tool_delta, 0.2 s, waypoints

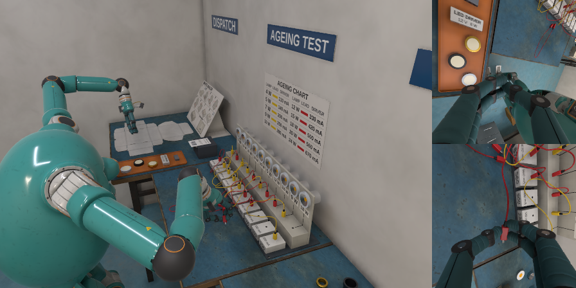R 0 702 822, 41 88 26, 86 -47 22, 6, tips 0 -11 143, 12 13 145, -12 12 145. L -426 593 1351, 24 86 -45, 41 -51 -75, 0, tips 0 5 144, 12 -3 146, -12 -3 146. Base. Camera 824, -2 45 89, 100 3 0

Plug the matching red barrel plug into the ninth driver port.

R496534509476511526494t500507497i500494498m500493498 L500501500500500501501t500499500i500500500m500500499 B500500500
